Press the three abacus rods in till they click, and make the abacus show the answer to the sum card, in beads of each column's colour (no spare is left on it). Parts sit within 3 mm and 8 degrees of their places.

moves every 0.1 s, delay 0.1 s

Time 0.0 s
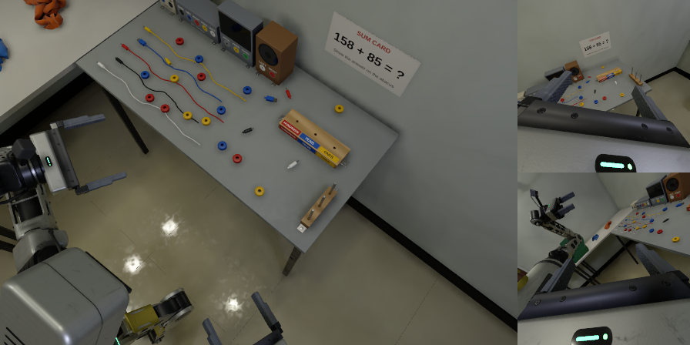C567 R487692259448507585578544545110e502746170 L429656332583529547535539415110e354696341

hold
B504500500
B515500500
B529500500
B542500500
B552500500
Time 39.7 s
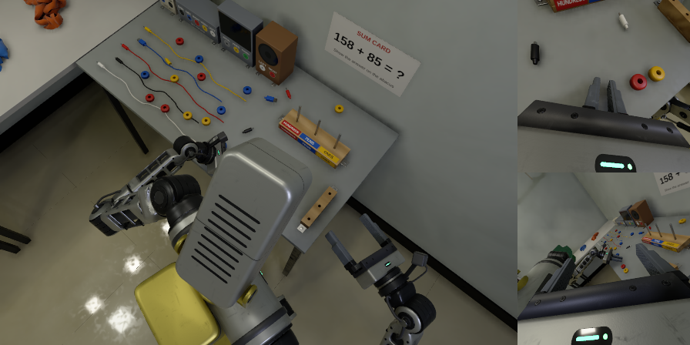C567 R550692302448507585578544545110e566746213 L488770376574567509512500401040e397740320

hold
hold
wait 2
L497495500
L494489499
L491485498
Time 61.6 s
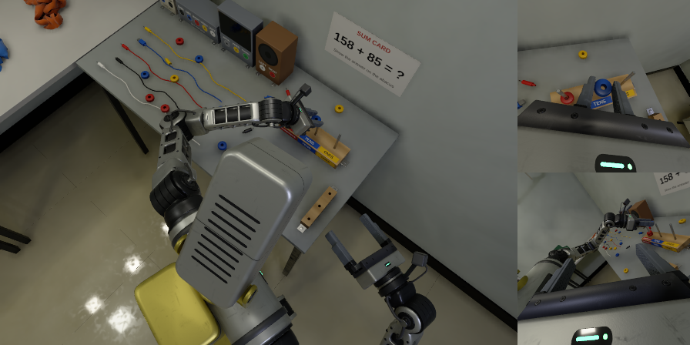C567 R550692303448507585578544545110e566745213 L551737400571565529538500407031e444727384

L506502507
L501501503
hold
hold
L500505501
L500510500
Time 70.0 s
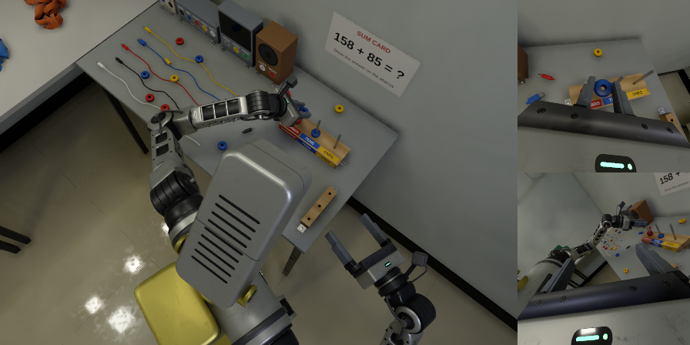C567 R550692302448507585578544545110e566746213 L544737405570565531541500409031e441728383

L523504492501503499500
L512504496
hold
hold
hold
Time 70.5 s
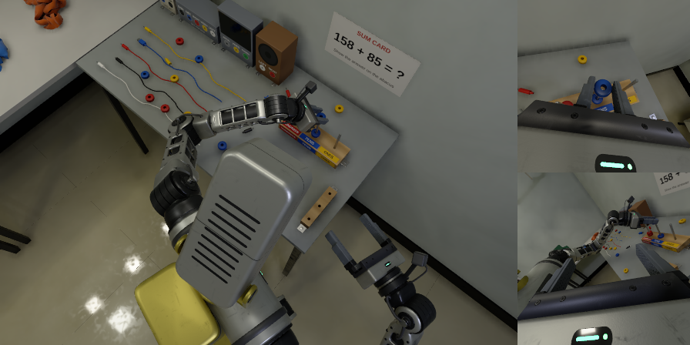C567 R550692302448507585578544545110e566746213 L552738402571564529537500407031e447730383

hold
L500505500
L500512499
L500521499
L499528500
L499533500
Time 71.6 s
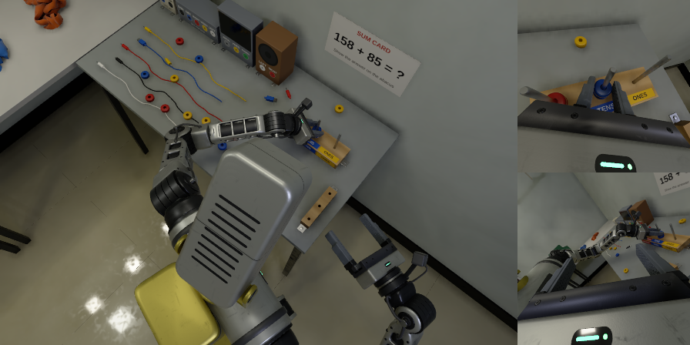C567 R550692302448507585578544545110e566746213 L552759402571564529537500407050e443737377

hold
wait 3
L492497497
L482495494
L468495491
L458495490499499500500
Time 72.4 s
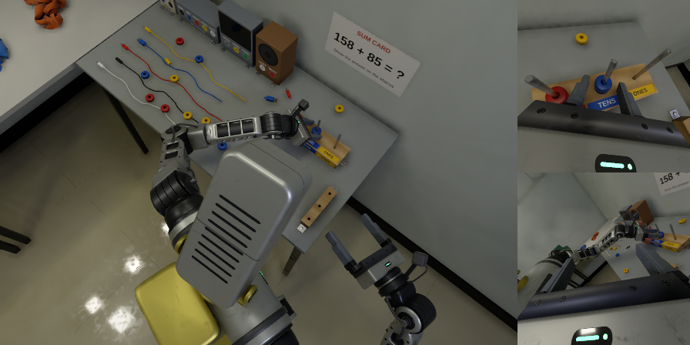C567 R550692302447507585578544545110e566746213 L547757400571564529537500407050e434734378

L452499492499498501500
L451503495500497501500e450454500
L458503496
L469502496499499501500e472469495
L474502496e477492486
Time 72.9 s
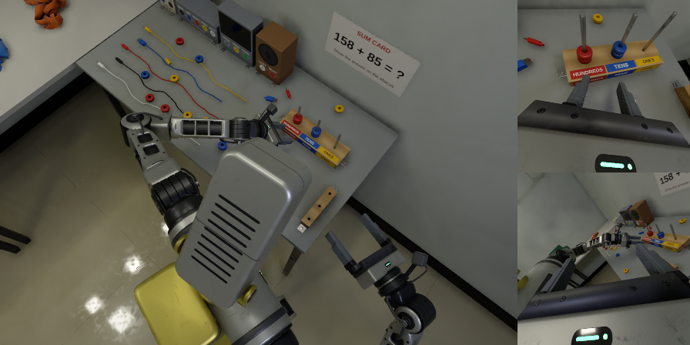C567 R550692302447507585578544545110e566746213 L523757397570565531540500408050e411714377

L472503497500499500500e474507475
L462504496500498500500e467520458
L451504496500497501500e462522444
L446505496500497501500e465519435
L446505497500497501500e472516431
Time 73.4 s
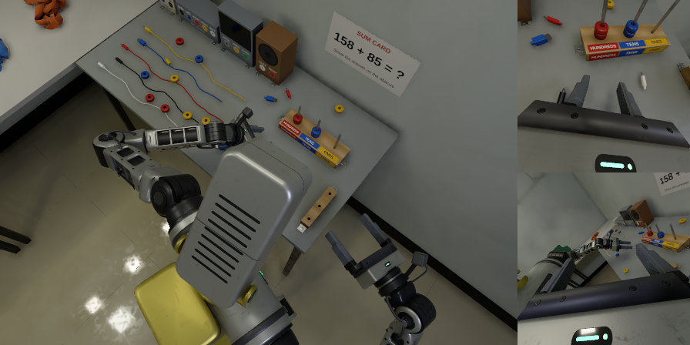C567 R550692302447507585578544545110e566746213 L502759394568566532543500410050e394722352

L446505496500497501500e480513431
L448504495500497501500e487509434
L453504495500498501500e496508443
L460504496500498501500e501508453
L471504498e505510466
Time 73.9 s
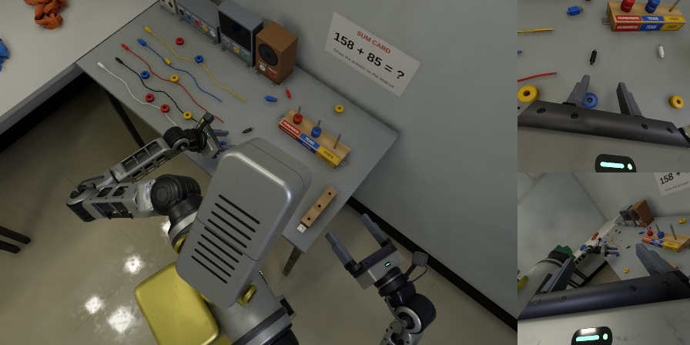C567 R550692302447507585578544545110e566746213 L474761392565567536548500412050e388727319

L482502498499499500500e507511478
L491501499e505507490
hold
hold
hold
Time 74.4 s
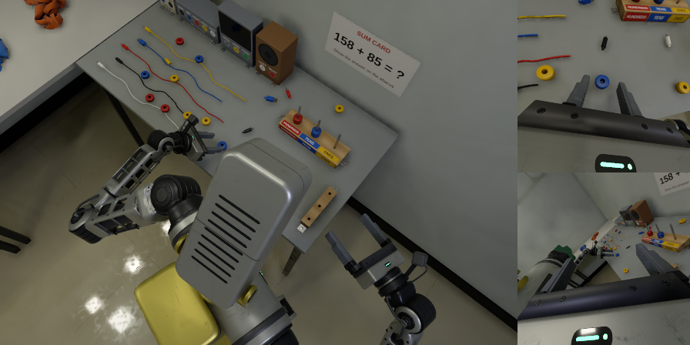C567 R550692302448507585578544545110e566746213 L467762391565567536549500413050e389730313

L503505502e504507501
L506510503e509514502
L509514505e513519502
L510516505e512517504
L508514504
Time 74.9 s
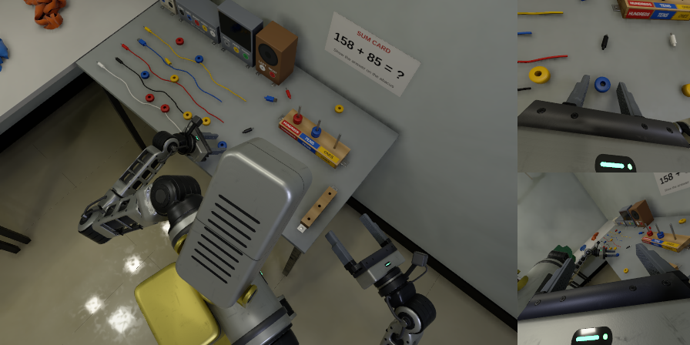C567 R550692302448507585578544545110e566746213 L470767393565567536549500413050e394737314

L506509503
L503504502
hold
hold
L500500500501500500460
L500500500500500500460
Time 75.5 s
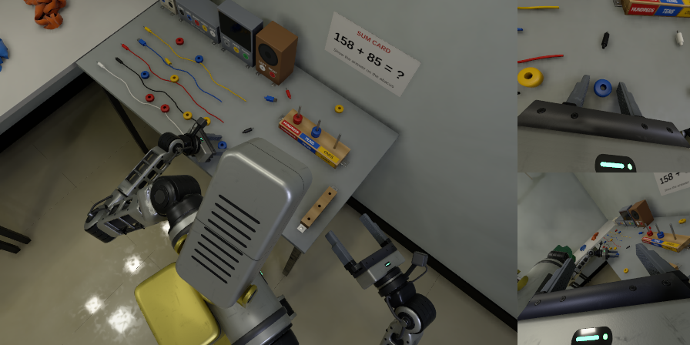C567 R550692302448507585578544545110e566746213 L472770394565567536549500413050e395738315

L500500500500500500460
L499500500500500500490
L500500500500500500490
L500500500500500500490
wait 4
L500492500
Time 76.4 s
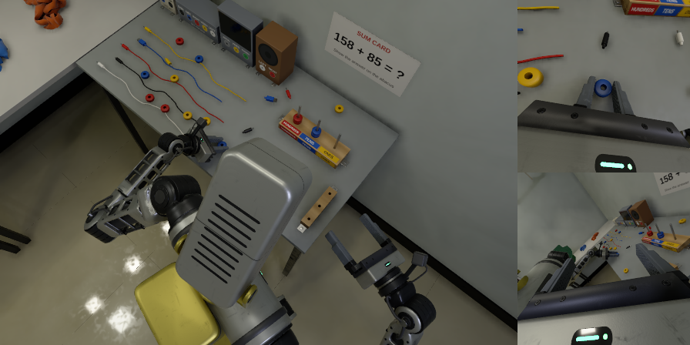C567 R550692302448507585578544545110e566746213 L472770394565567536549500413031e395738315

L502482500500501500500
L513475501
L526472503500502500500
L537475504500502500500
L544480504500502500500
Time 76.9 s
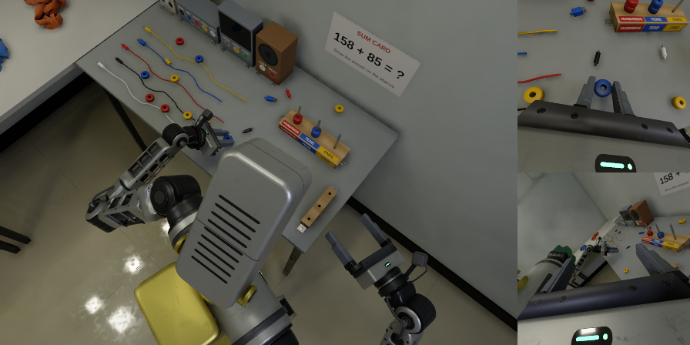C567 R550692302448507585578544545110e566746213 L482758395566567535547500411031e396739327

L547482505500502500500
L548483505500502500500
L547483505500502500500
L547483505500502499500
L548482505500503499500
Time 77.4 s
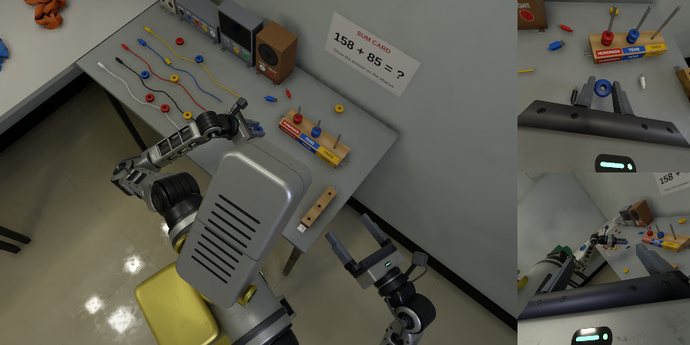C567 R550692302448507585578544545110e566746213 L508748398567567532543500410031e410740356

L547482505
L547482505500502500500
L548483504500502500500
L548484504500503499500
L548485504500503499500
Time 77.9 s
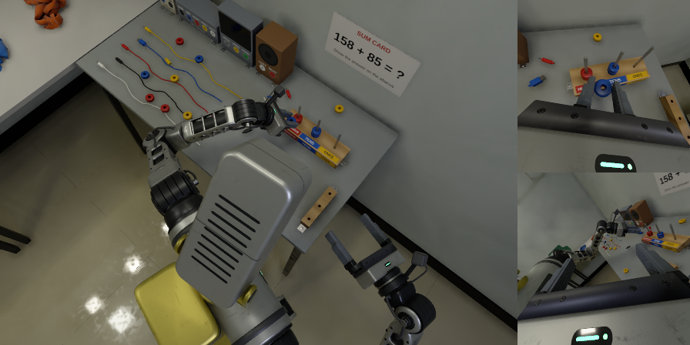C567 R550692302448507585578544545110e566746213 L534739401568567530540501408031e433735376

L544492503
L538499502500502499500
L528503501
L517504500
L508503499500501500500
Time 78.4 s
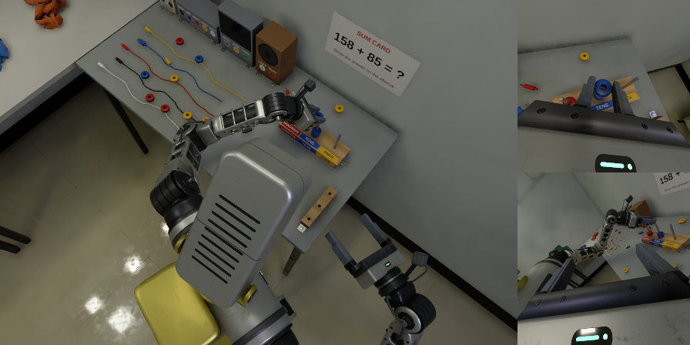C567 R550692302448507585578544545110e566746213 L552737402569567528538501407031e451736379

hold
L500501500
hold
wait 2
L500505500
L500511500499500500500
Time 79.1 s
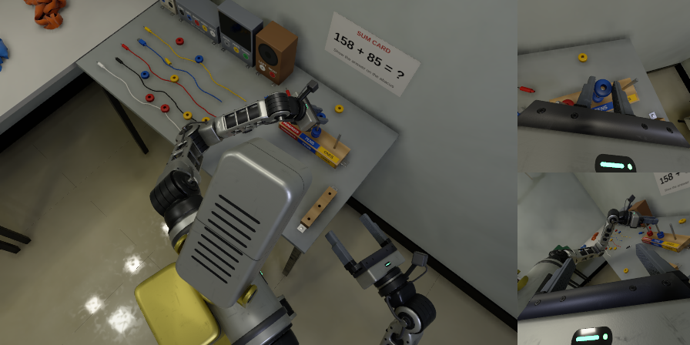C567 R550692302448507585578544545110e566746213 L552738402569567528537501407031e452737379

L500517500
L500521500
L500527499e494511490
L500529500e494512489
L500523501
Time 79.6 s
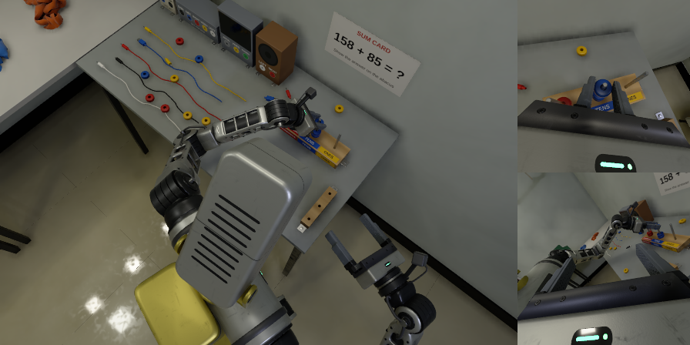C567 R550692302448507585578544545110e566745213 L552750402569567527537500407031e449741374

L500515500500500500519
L500507499
hold
L500500500
hold
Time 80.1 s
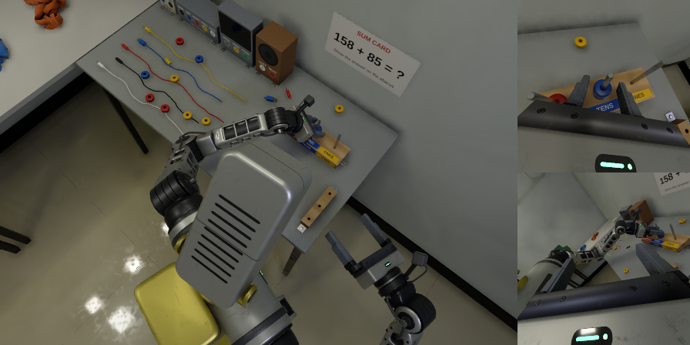C567 R550692302448507585578544545110e566746213 L552755402569567527537500407050e448743373

hold
L491497497
L480494493
L467492494
L457492499500499500500
L456496513501495500500
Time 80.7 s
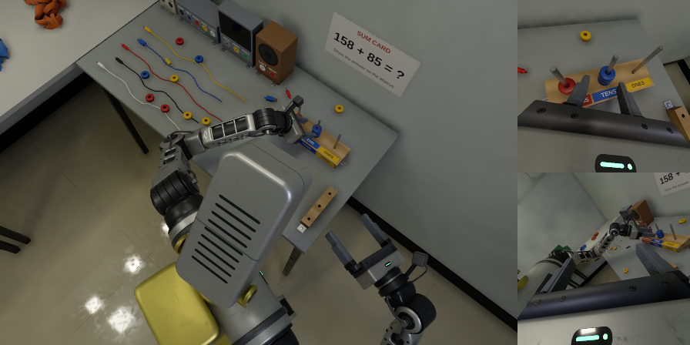C567 R550692302447507585578544545110e566746213 L539752400569567528538500407050e434739373

L458501529501490500500
L459504537500489499500
L458505539500490499500
L457505539501490500500
L458504539501490500500
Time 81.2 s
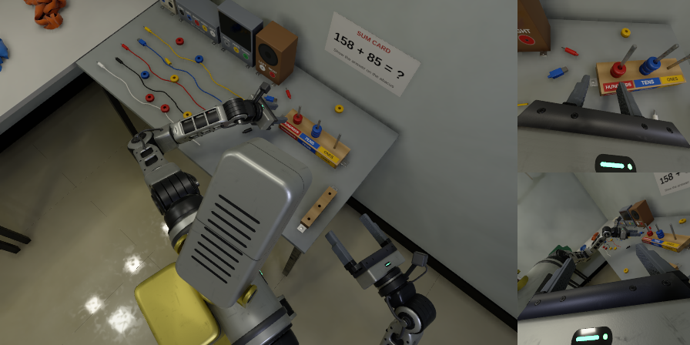C567 R550692302447507585578544545110e566746213 L515754419563566541554500416050e416732369

L458504539501490499500
L458505539501490499500
L457506538501489500500
L457505538501489500500
L458505538501490500500
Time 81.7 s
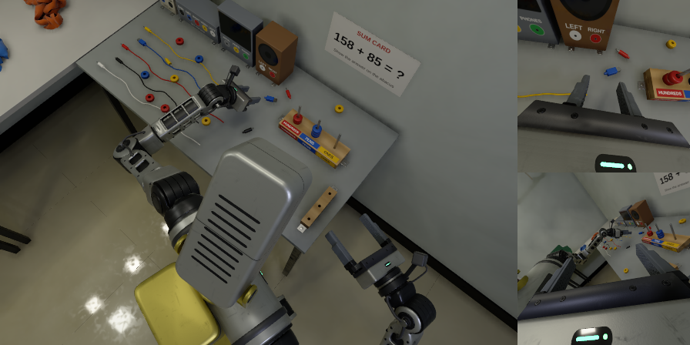C567 R550692302447507585578544545110e566746213 L492756440555564553569501428050e409732363

L458504539501490500500
L457505538500490499500
L457504538501490499500
L457504538501490500500
L458504538501490500500
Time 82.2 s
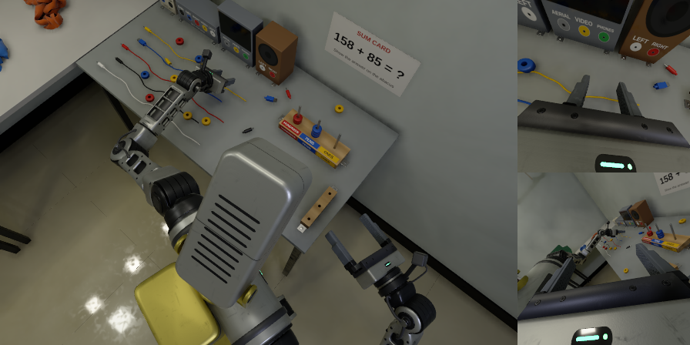C567 R550692302448507585578544545110e566746213 L468759462545563563581500442050e408730364

L458504538501489500500
L458504537501489500500
L461504534501491500500
L466504530501492499500
L475502522501494500500
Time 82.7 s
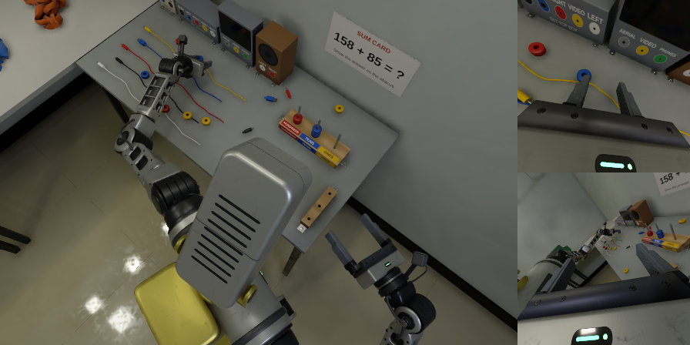C567 R550692302448507585578544545110e566746213 L447761481534562571590500457050e413726371

L484501514500496500500
L493500507500498500500
hold
L500500500
hold
L500501500
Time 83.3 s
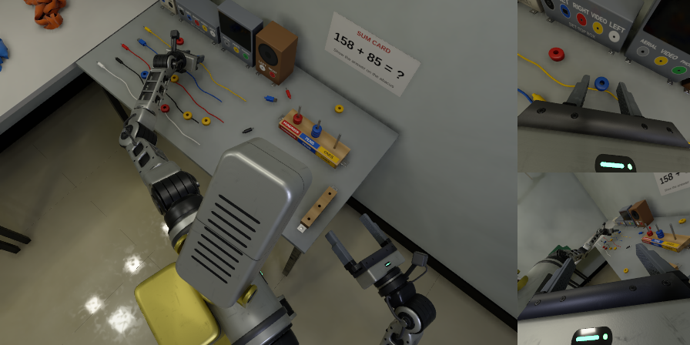C567 R550692302448507585578544545110e566746213 L442761485531561572592500460050e414725373

L502505503
L503510506
L504514509
L504517510
L504514508
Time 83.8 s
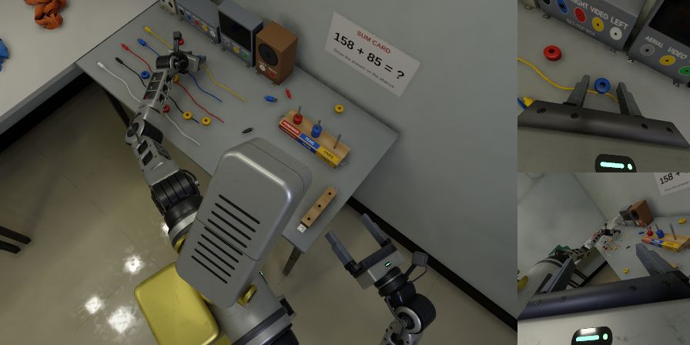C567 R550692302448507585578544545110e566746213 L444767488531561572592500460050e421726377

L503509505
L501504503
hold
hold
L500500499500500500460
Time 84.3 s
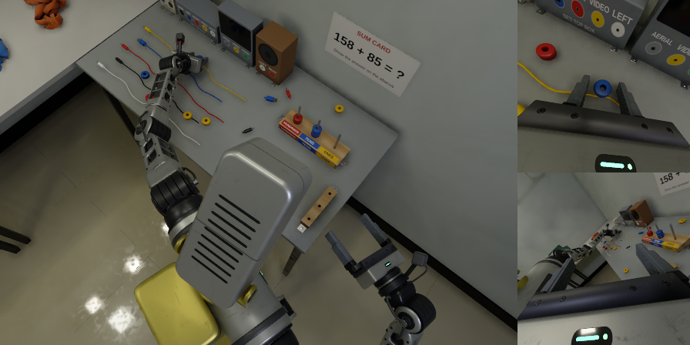C567 R550692302448507585578544545110e566746213 L445770490531561572592500460050e424726378

L500500500500500500460
L500500500500500500460
L500500500500500500490
L500500500500500500490
L500500500500500500490
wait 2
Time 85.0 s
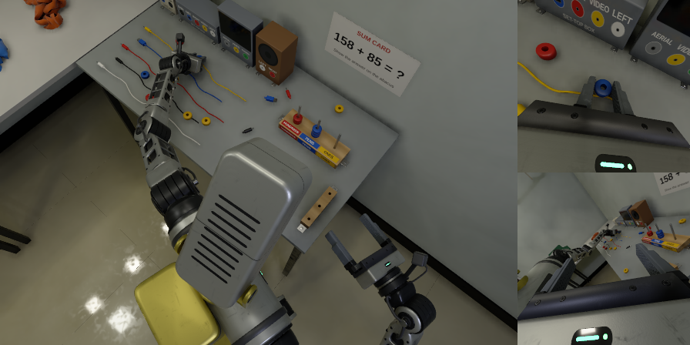C567 R550692302448507585578544545110e566746213 L445770490531561572592500460031e424726378

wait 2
L500491500500501500500
L501480499500503500500
L507467495500505500500
L515460489500506500500e481490495
L526465480500509500500e481495491
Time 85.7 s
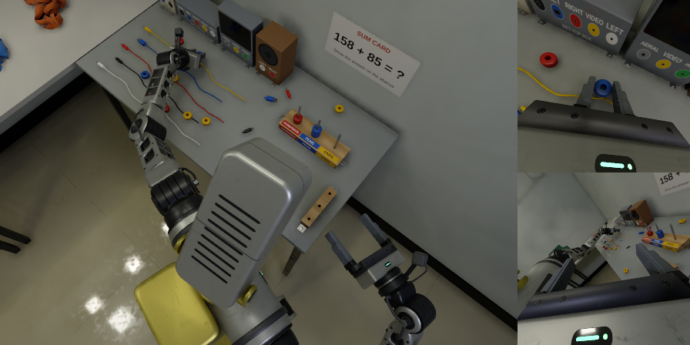C567 R550692302447507585578544545110e566746213 L447759488535561571590500456031e418722377

L535475472500511500500e484500489
L540485468500510500500e488505488
L542490466500509500500e491507489
L543492465499509500500e494507492
L544492465499508499500
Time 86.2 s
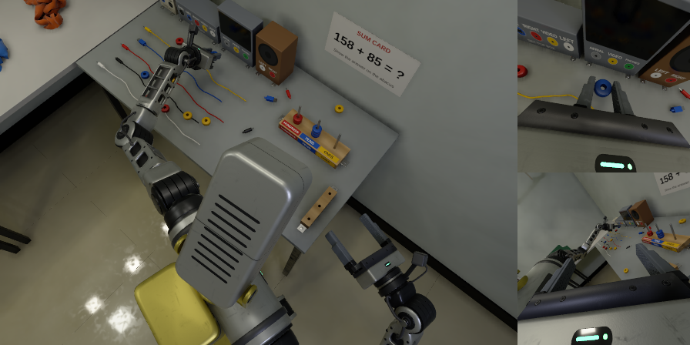C567 R550692302447507585578544545110e566746213 L467748472546562564580501441031e411724372

L544492465500508499500
L544493465500509500500
L543493465500509500500
L543492465500508500500
L543492465500508500500
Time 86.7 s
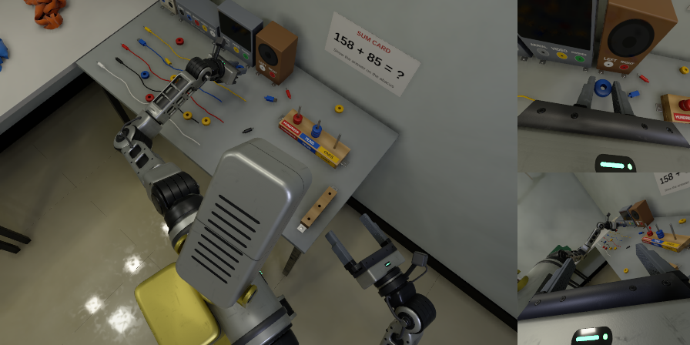C567 R550692302447507585578544545110e566746213 L491744452556561556570501429031e412725371

L543491465500509500500
L543491466499509500500
L543492465499508499500
L543492465500508499500
L543492465500508500500
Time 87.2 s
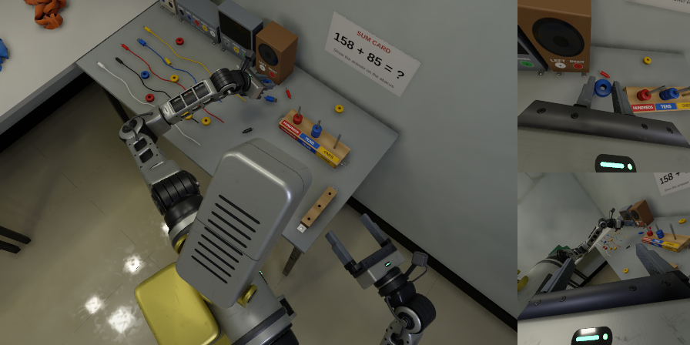C567 R550692302448507585578544545110e566746213 L515739433564562546559500419031e418722377

L543492465500508500500
L543492465500509500500
L543494465500509500500
L542496465500509500500
L538501468500508499500
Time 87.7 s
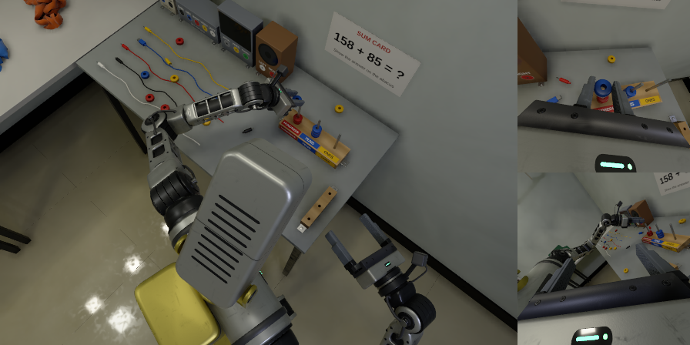C567 R550692302448507585578544545110e566746213 L539736414570562536545501411031e436727382

L533505473500506499500
L524506480499504500500
L515504487499503500500
L506502495
L501501499
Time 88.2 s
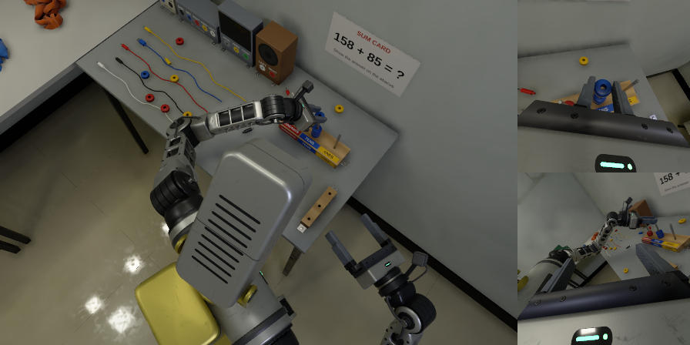C567 R550692302448507585578544545110e566746213 L552738402573562529537500407031e446732381

hold
hold
L500504500
L500508500
L500513500
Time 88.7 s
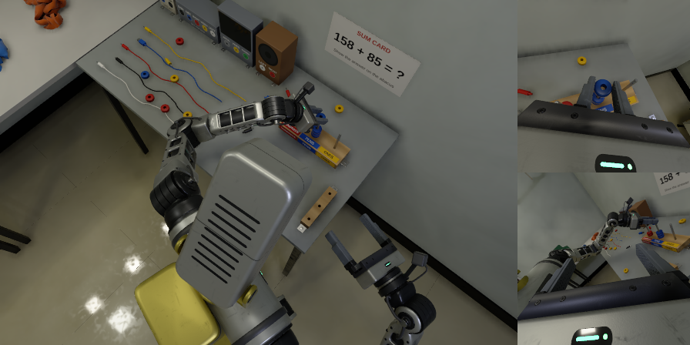C567 R550692302448507585578544545110e566746213 L552739402573562529537500407031e445733381

L500518500
L500521500
L500522500
L500518500
L500512500500500500519
